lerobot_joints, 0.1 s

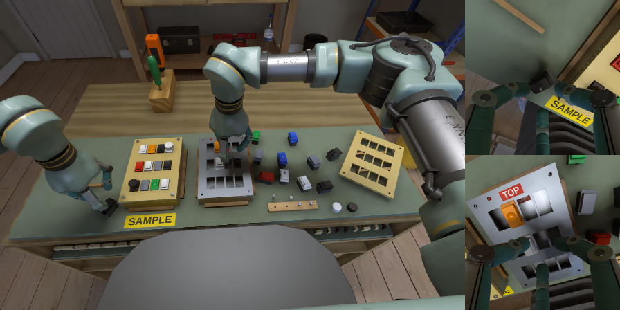R joints 91 16 -96 96 -121 101 9, 482 -22 112, 0 0 -100, -77 -64 0, 38, tips 0 -27 147, 24 13 146, -23 14 146. L joints 91 65 -101 129 -127 98 7, 374 303 94, 0 0 -100, 89 -46 1, 38, tips 0 27 147, 23 -13 146, -23 -14 147. Torso joints 330. Base. Head -4 52. Camera 101 -3 582, 61 -4 -79, -7 -100 0
{"right_j1.pos": 90.8, "right_j2.pos": 16.1, "right_j3.pos": -96.4, "right_j4.pos": 96.0, "right_j5.pos": -121.3, "right_j6.pos": 100.9, "right_j7.pos": 9.1, "right_grip.pos": 27, "right_thumb_x.pos": 0.0, "right_thumb_y.pos": -27.3, "right_thumb_z.pos": 146.7, "right_index_x.pos": 23.5, "right_index_y.pos": 13.1, "right_index_z.pos": 146.4, "right_middle_x.pos": -23.4, "right_middle_y.pos": 13.6, "right_middle_z.pos": 146.4, "left_j1.pos": 90.6, "left_j2.pos": 65.1, "left_j3.pos": -100.8, "left_j4.pos": 128.6, "left_j5.pos": -126.5, "left_j6.pos": 97.9, "left_j7.pos": 6.6, "left_grip.pos": 27, "left_thumb_x.pos": 0.0, "left_thumb_y.pos": 26.8, "left_thumb_z.pos": 146.9, "left_index_x.pos": 23.3, "left_index_y.pos": -13.5, "left_index_z.pos": 146.4, "left_middle_x.pos": -23.2, "left_middle_y.pos": -13.5, "left_middle_z.pos": 146.7, "t1.pos": 330.0, "forward.pos": 0.0, "left.pos": 0.0, "turn_left.pos": 0.0, "pan.pos": -3.8, "tilt.pos": 52.1}

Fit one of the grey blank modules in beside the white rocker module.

{"right_j1.pos": 92.1, "right_j2.pos": 17.2, "right_j3.pos": -98.3, "right_j4.pos": 96.3, "right_j5.pos": -119.3, "right_j6.pos": 98.8, "right_j7.pos": -4.3, "right_grip.pos": 27, "right_thumb_x.pos": 0.0, "right_thumb_y.pos": -26.8, "right_thumb_z.pos": 146.5, "right_index_x.pos": 23.2, "right_index_y.pos": 12.7, "right_index_z.pos": 146.2, "right_middle_x.pos": -23.0, "right_middle_y.pos": 13.3, "right_middle_z.pos": 146.4, "left_j1.pos": 90.6, "left_j2.pos": 65.1, "left_j3.pos": -100.8, "left_j4.pos": 128.6, "left_j5.pos": -126.5, "left_j6.pos": 97.9, "left_j7.pos": 6.6, "left_grip.pos": 27, "left_thumb_x.pos": 0.0, "left_thumb_y.pos": 26.8, "left_thumb_z.pos": 147.0, "left_index_x.pos": 23.9, "left_index_y.pos": -13.8, "left_index_z.pos": 146.2, "left_middle_x.pos": -23.0, "left_middle_y.pos": -14.0, "left_middle_z.pos": 146.4, "t1.pos": 330.0, "forward.pos": -0.1, "left.pos": 0.1, "turn_left.pos": 0.0, "pan.pos": -3.8, "tilt.pos": 52.1}
